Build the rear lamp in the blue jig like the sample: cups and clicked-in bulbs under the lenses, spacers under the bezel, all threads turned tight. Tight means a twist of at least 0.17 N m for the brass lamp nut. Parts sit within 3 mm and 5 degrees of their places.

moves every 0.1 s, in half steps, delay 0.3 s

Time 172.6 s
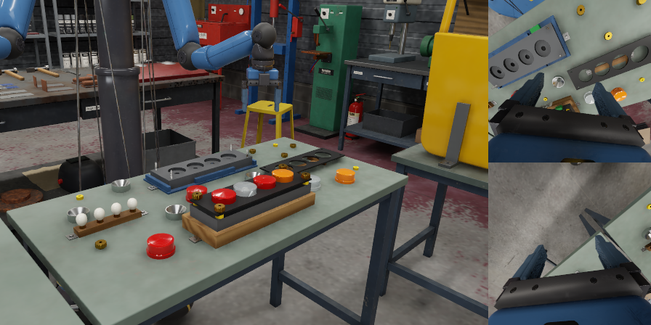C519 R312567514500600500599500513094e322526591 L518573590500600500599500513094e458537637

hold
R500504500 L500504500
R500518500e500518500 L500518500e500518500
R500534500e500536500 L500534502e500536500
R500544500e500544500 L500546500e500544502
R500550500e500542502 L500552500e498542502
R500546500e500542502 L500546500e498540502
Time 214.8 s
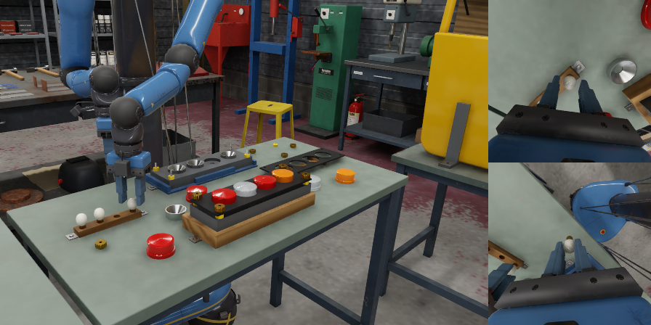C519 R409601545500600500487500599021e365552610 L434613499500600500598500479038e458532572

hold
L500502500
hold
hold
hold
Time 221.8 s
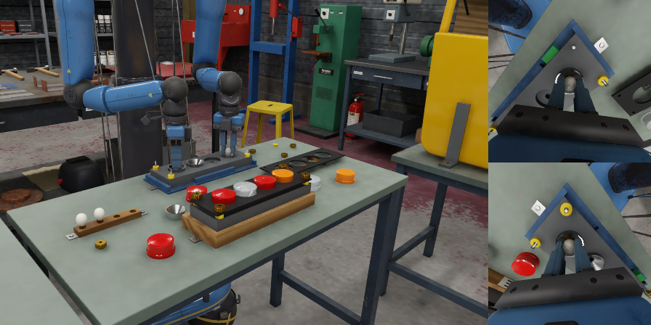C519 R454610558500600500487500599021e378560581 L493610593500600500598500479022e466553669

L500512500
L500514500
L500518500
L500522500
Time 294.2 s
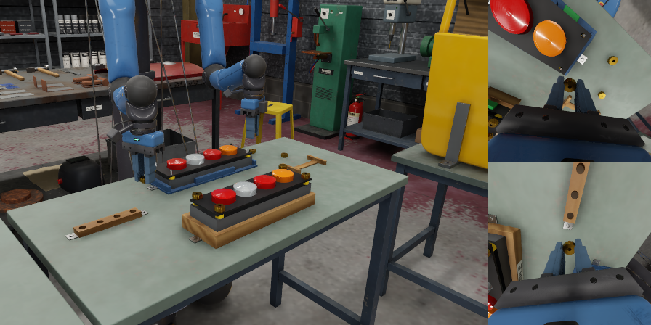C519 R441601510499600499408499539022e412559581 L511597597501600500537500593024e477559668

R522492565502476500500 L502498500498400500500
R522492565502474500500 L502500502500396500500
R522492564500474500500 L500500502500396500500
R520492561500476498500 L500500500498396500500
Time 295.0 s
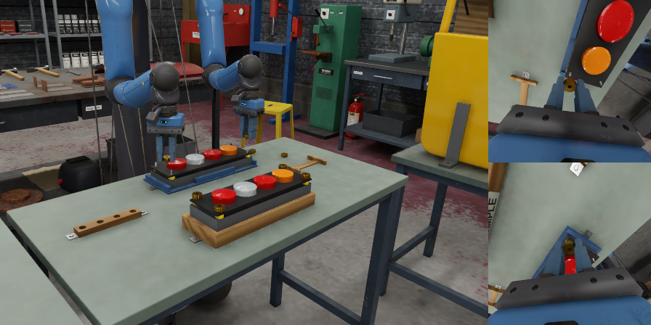C519 R451597538500600499400500502022e404561599 L509597594501600500417501556024e477558665

hold
L498500500500500500500
R500500500
hold
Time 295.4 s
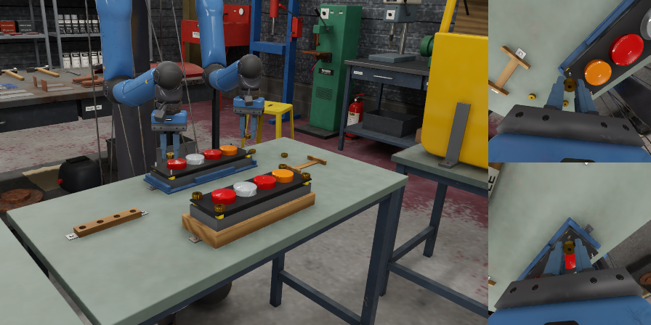C519 R452597542500600500400500493022e402560601 L509597594501600500403501523024e477558665

hold
R502516502 L502516502
R503532505 L501534504
R502538502 L500538502
R500534500 L500534500
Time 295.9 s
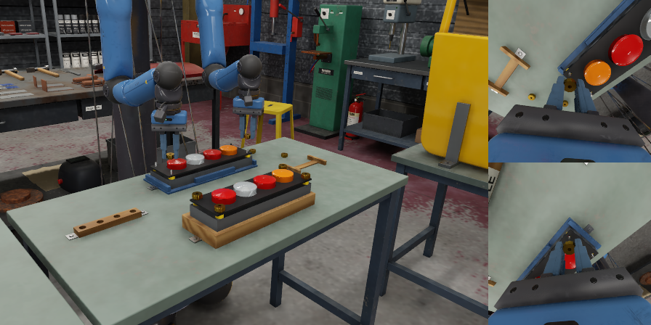C519 R452597542500600500400500493022e402560601 L508597594501600500403501523024e477558665

R498524500 L500524500
R498514502 L500514500
R500510500 L500510500
R500508500 L500508500
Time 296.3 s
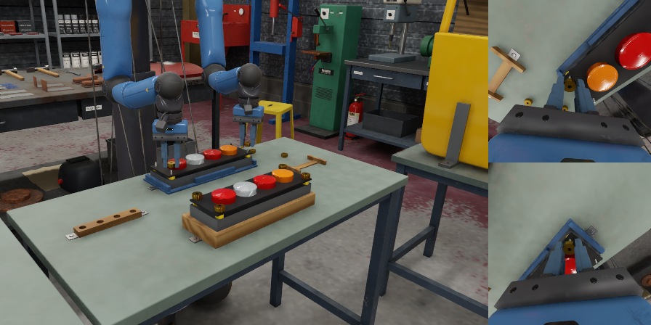C519 R452605542500600500400500493022e401560602 L509605594501600500403501523024e476559666

L500504500
R500500500
hold
hold
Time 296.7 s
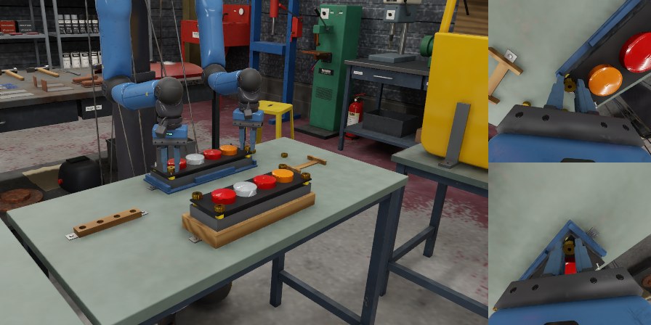C519 R452608542500600500400500493022e401560603 L509607594501600500403501523024e476559667

R500502500 L500502500
R500506500500508500500 L500506500500506500500
R500504500500546500500 L500504500500546500500
R500502500500588500500 L500500500500588500500
R500502500500606500500 L500500500500604500500
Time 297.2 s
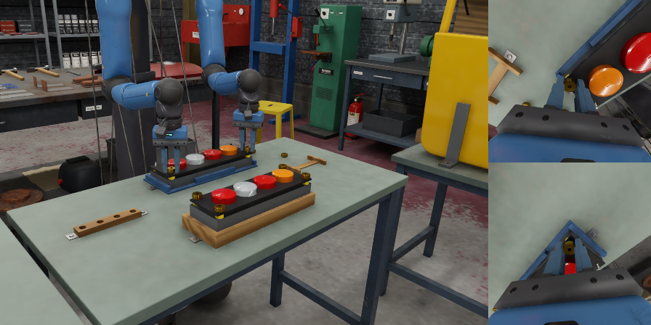C519 R452608542500600500400500494022e401560603 L509608594501600500403501523024e476559667

R500502500500608500500 L500500500500608500500
R500502500500608500500 L500500500500608500500
R500502500500608500500 L500500500500608500500
R500502500500608500500 L498500502500608500500
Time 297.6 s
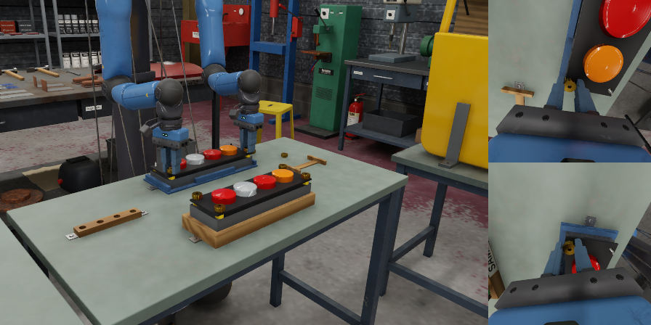C519 R452608542500600500417500556022e401560603 L509608594500600500437501577024e476559667

R500502500500608500500 L498500502502608498500
R498502500498610500500 L500500502502610498500
R498502500498610500500 L500500502500608500500
R500502502500608500500 L500500502502608500500
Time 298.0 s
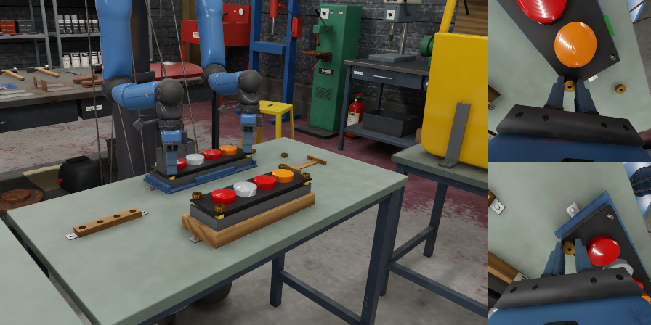C519 R452608542499600500485500599022e401560602 L509608594500600499514501599024e476559667

R500502502500608500500 L500500502502608498500
R500502502500608500500 L500500502500608498500
R500502502500608500500 L500500502502608498500
R500502502500608500500 L500500502502608498500
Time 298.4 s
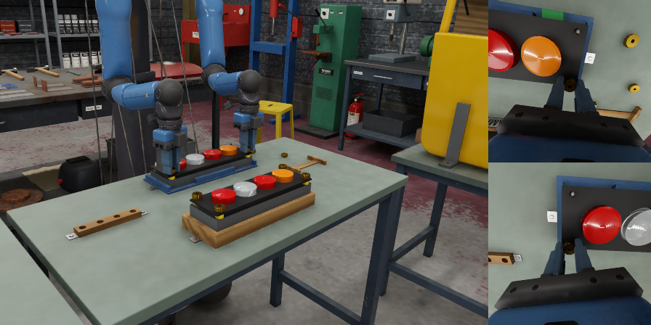C519 R452609542500600500564500577022e401560602 L509608594500600499583500555024e476559667

R500502502500610500500 L502500502500610498500
R500502502500610500500 L502500502500610498500
R500502502500608502500 L502500502500608498500
R500502502500608502500 L502500502500608498500
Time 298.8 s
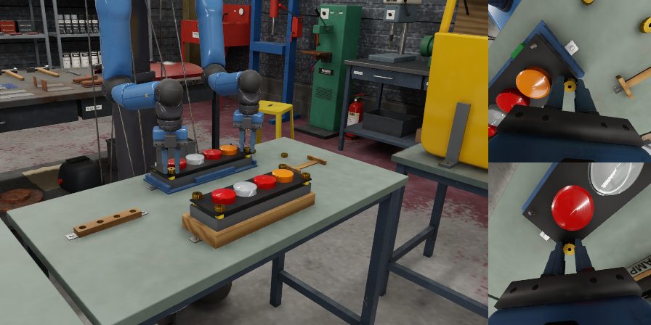C519 R452609542500600500600500505022e401560602 L508609594500600499597500476024e476559667

R500502502498608500500 L502500502500608498500
R500502502498608500500 L502500502500608498500
R500500502500608500500 L502500500500608498500
R500500502500608500500 L502500500500608498500
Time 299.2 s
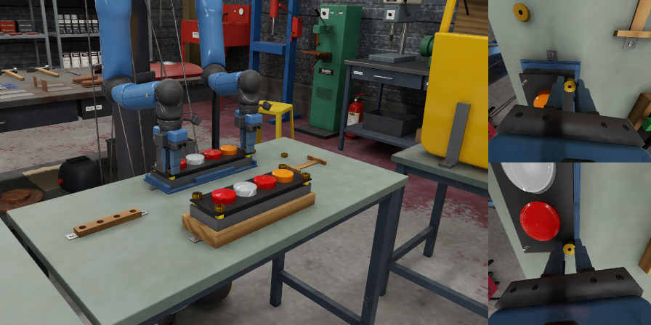C519 R452609542500600500570500429022e401560602 L508609594500600500547500412024e476559667

R500502502500608500510 L502500500500608498510
R500502500500608500500 L502500500500608498508
R500502500500602500500 L502500500500600498500
R500502500500562500500 L502500500500562500500
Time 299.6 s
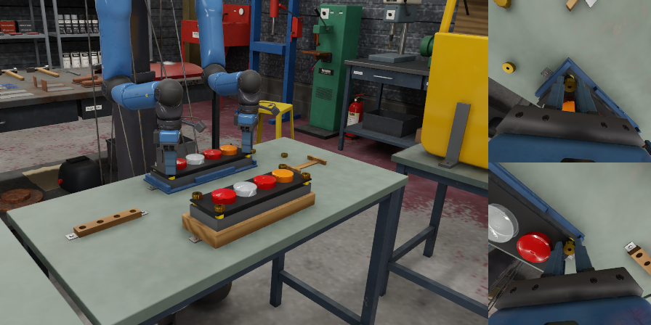C519 R452609542500600500495500400022e401560603 L508609594500600500466500406024e476559667

R500502500500520500500 L500500500500522500500
hold
hold
hold
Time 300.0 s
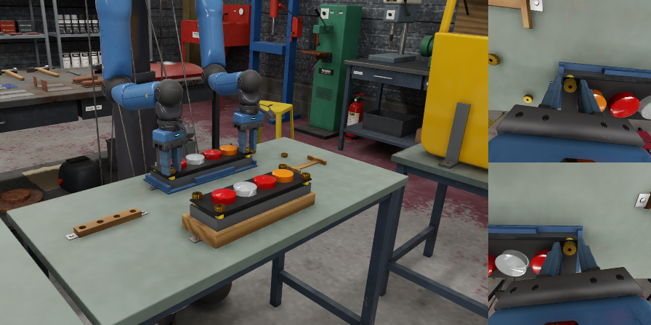C519 R452609542500600500440500420032e401560603 L509609594500600500420500441032e476559667

hold
R500498500500454500500 L500500500500454500500
R500498500500408500500 L500500500500406500500
R500500500500394500500 L500498500500392500500
R500500500500392500500 L500498500500392500500
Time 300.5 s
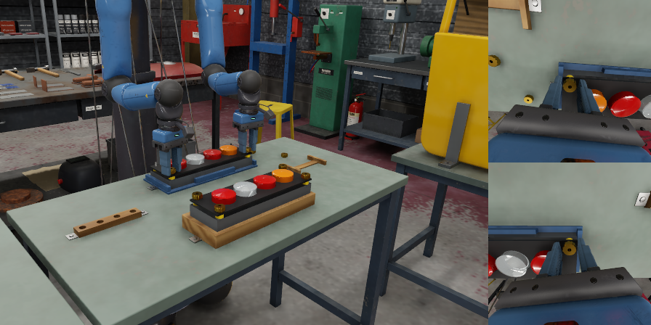C519 R452609542500600500444500417032e401560603 L509609594500600500422500437032e476559667

R500500500500392500500 L500500500498392500500
R500500500500392500500 L500500500498392500500
R500500500500392500500 L500500500500392500500
R500500500500392500500 L500500500500392500500
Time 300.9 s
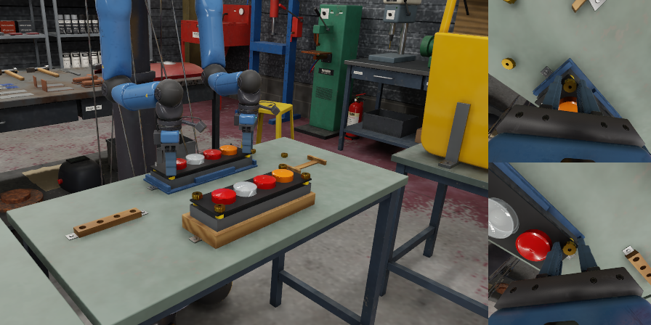C519 R452609542500600500522500403032e401560603 L509609594500600500494500400032e476559667

R500500500500392500500 L500500500500392500500
R500498500500390500500 L500500500500392502500
R500498502500392502500 L500498500500392502500
R500500502500392502500 L500498500500392500500
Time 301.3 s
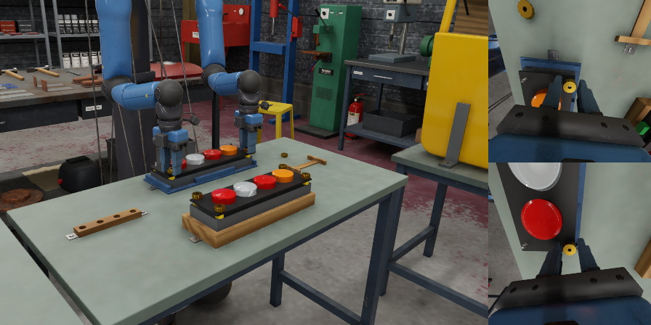C519 R452609542500600500582500442032e401560603 L509609594501600500562499421032e476559667

R500500500502392500500 L500500500500392500500
R500500500502392500500 L500500500500390500500
R500500500500392500500 L500500500500392500500
R500500500500390500500 L500500500498392500500
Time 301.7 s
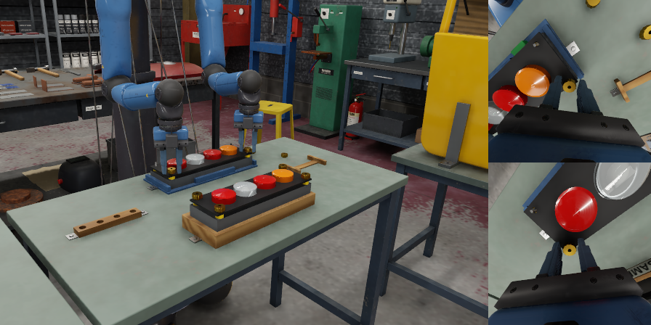C519 R452609543500600500595501532032e400560603 L509609594500600500600500503032e476559667

R500498500500390500500 L500500500498392500500
R500498500500392500500 L500498502500392500500
R498500500500392500500 L500498500500392500500
R498500500500392500500 L500500500500392500500
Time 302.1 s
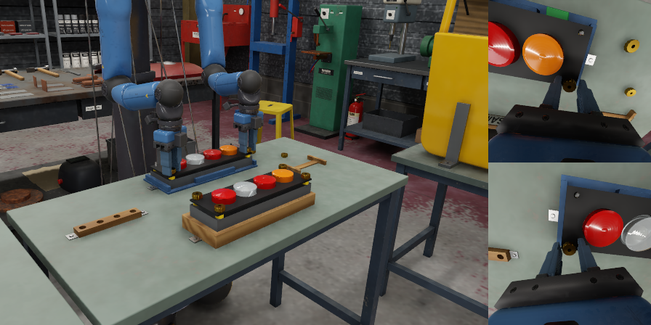C519 R452609542500600500539500592032e401560603 L509609594501600500564500577032e476559667

R500500500500392500500 L500500500500390500500
R500500500500392500500 L500500500498390500500
R500500500500392502500 L500500500498392500500
R500498500500392502500 L500500500500392500500
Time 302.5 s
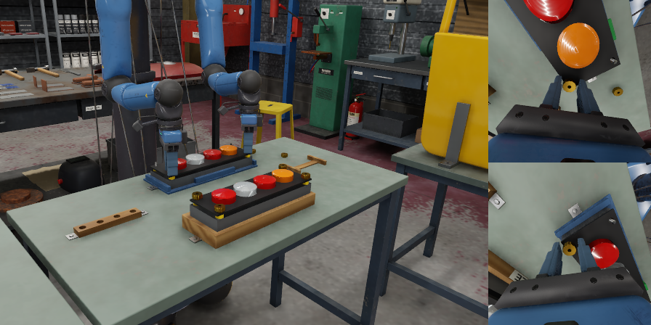C519 R452609542500600500458500591032e401560603 L509609594501600500486500599032e476559667

R500498500500392500500 L500500500500392500500
R500500500500392500485 L498500500498392500485
R500500500500390500500 L498498502498392500500
R500500502502406500500 L500498502500406500500
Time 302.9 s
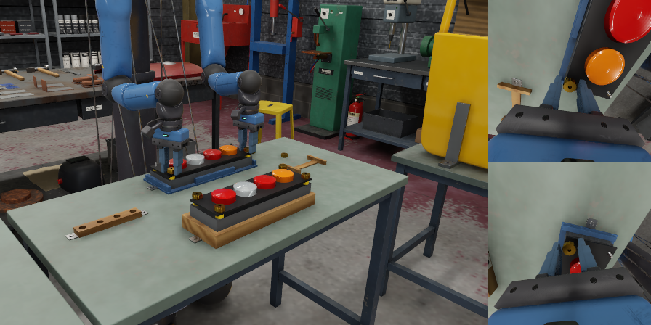C519 R452609542499600500405499530032e401560602 L509609594501600500417500556032e476559667

R500500502500484500500 L500500500500484500500
R500500500500566500500 L500500500500568500500
R500500500500602500500 L500500500500602500500
R500500500500610500493 L500500500500608500500
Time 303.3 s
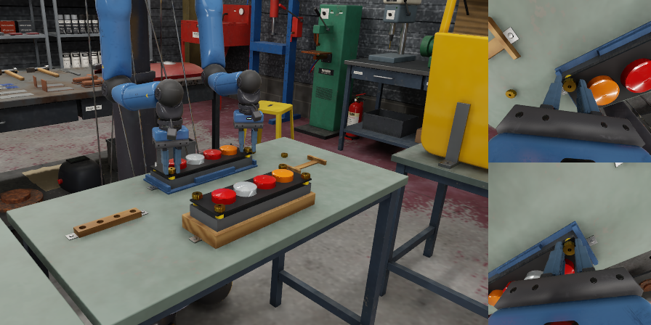C519 R452609542499600500407499463023e401560602 L509609594501600500400501491025e476559667

R500500500500610500500 L500500500500610500500
R500500500498608500500 L500500500500608500490
R500500500498608500500 L500500500502608500500
R500500500500608500500 L500500500502610500500
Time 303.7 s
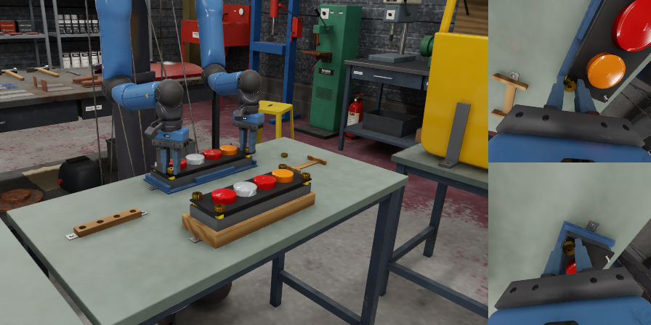C519 R452609542499600500407499537022e401560602 L509609594501600500422501562024e476559667

R500500500500610500500 L498500500500610500500
R500500500498610500504 L498500502500608500500
R500500500498608500500 L500500502502608500500
R500500500500608500500 L500500502502608498500
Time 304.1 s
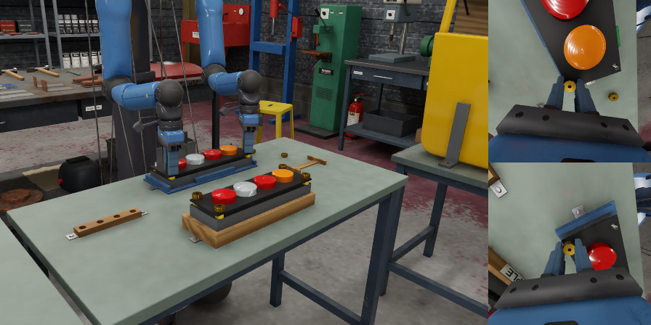C519 R452609542499600500465500594022e401560602 L509609594500600500494500600024e476559667

R500500500500608500500 L500500502500608498500
R500500500498608500500 L500500502500608498500
R500500500498610500500 L500500502502610498500
R500500500500610500500 L500500502502610498500
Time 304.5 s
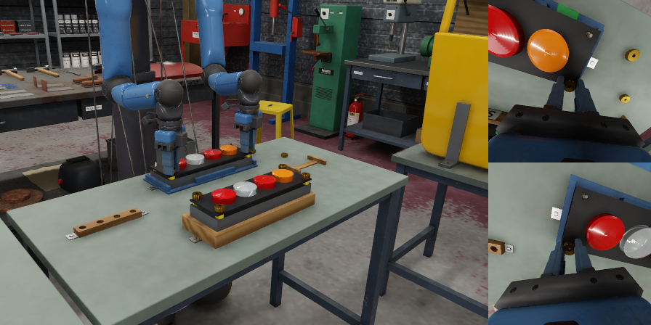C519 R452609542500600500546500589022e401560602 L509609594500600499569500572024e476559667

R500500500500608500500 L500500502502608498500
R500500500498608500500 L500500502502608498500
R500500502500608500500 L502500502500608498500
R500500502500608500500 L502500502500608498500
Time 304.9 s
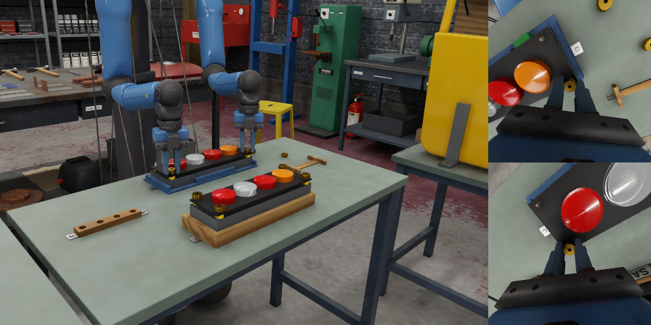C519 R452609542500600500597500525022e401560602 L509609594500600499600500496024e476559667

R500500502500608500500 L502500502500608498500
R500500502500608500500 L502500502500610498500
R500500500500610500500 L502500502500610498500
R500500500500610500500 L502500500500608498500
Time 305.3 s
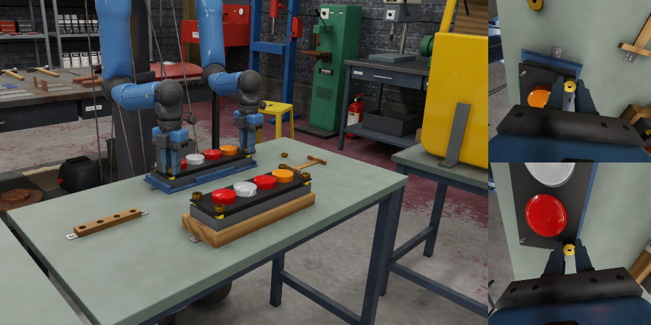C519 R452609542500600500584500446022e401560603 L508609594500600500565500424024e476559667

R500500500500608502500 L502500500500608498500
R500500500500608500510 L502500500500608498510
R500500500498608500500 L502500500500608500508
R500500500500602502500 L502500500500600500500
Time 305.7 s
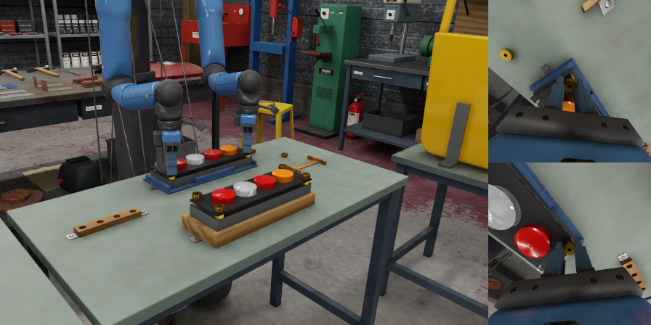C519 R452609542500600500515500401022e401560603 L508609594500600500486500401024e476559667

R500500500500562500500 L500500500500562498500
R500500500500520500500 L500500500500522498500
hold
hold
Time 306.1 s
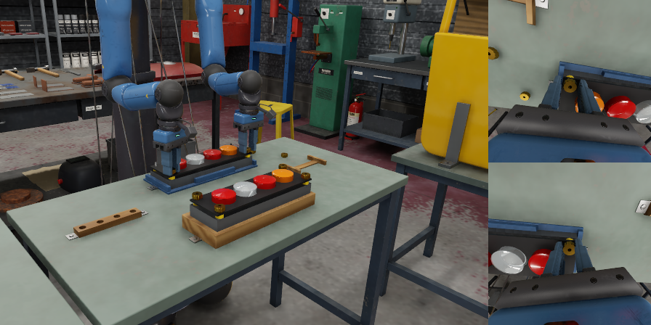C519 R452609542500600500443500418031e401560602 L509609594500600500422500437034e476559667

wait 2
R500498500500454500500 L500500500500454500500
R500498500500408500500 L500500500500408500500
R500500500500394500500 L500498500500392500500
R500500500500392500500 L500498500498392500500
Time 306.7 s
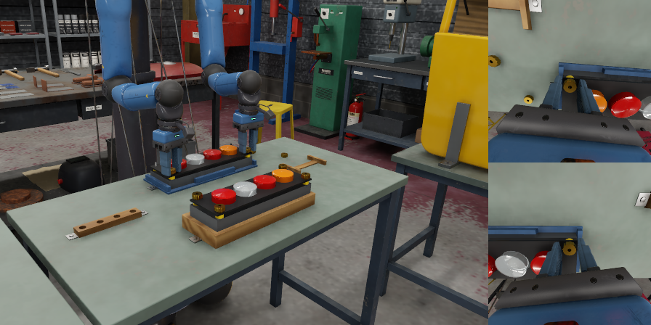C519 R452609542500600500440500420032e401560602 L509609594501600500419500441032e476559667

R500500502500390500500 L500500500498392500500
R500500502500392500500 L500500500500392502500
R500500500500392500500 L500500500500392502500
R500498500502392500500 L498500500500392500500
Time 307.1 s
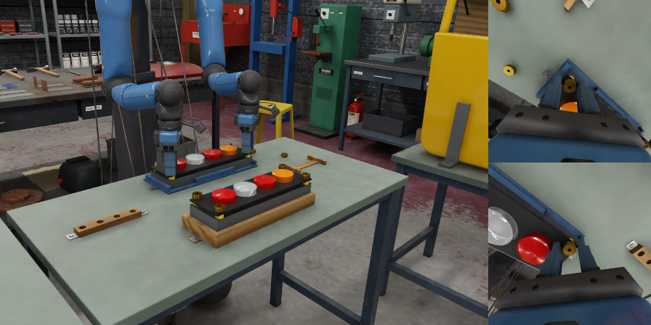C519 R452609542499600500512500401032e401560602 L509609594501600500483500401032e476559667

R500498500502392500500 L498500500500392500500
R500500500500392500500 L500498500500390500500
R500500500500392500500 L500498500500390500500
R500500500500390500500 L500500500500392500500
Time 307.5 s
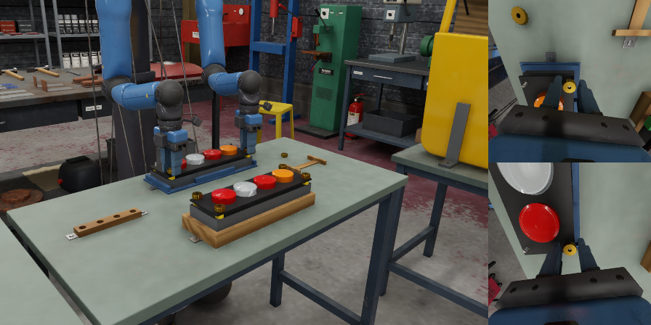C519 R452609543499600500582500442032e401560603 L509609594500600500561500421032e476559667

R500500500500392500500 L500500502500392500500
R498500500500392500500 L500500500498390500500
R498498500500392500500 L500500500498392500500
R500498500502392500500 L500500500500392500500
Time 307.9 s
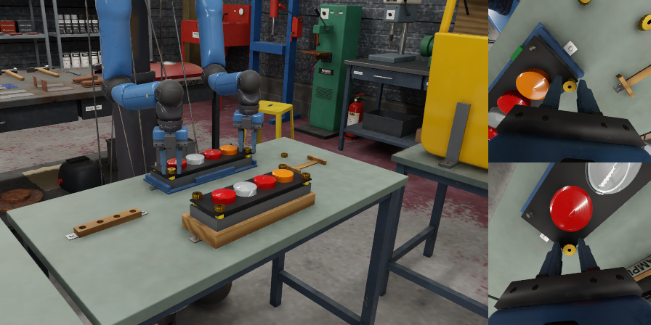C519 R452609542500600500597500522032e401560603 L509609594500600500600500493032e476559667

R500500500502390502500 L500500500500392502500
R500500500500390500500 L500498500500392502500
R500500500500392500500 L500498502500392500500
R500500500500392500500 L500500500498392500500
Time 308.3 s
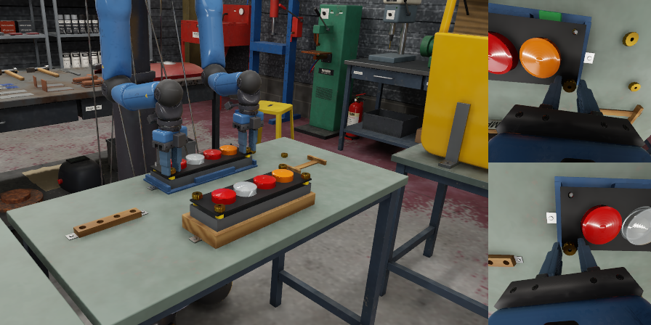C519 R452609542500600500549500587032e401560603 L509609594501600500572499570032e476559667

R500500500500392500500 L500500500498390500500
R500500502500392500500 L500500500500392500500
R500500502500392500500 L500500500500392500500
R500498500500392500500 L500500500500392500500
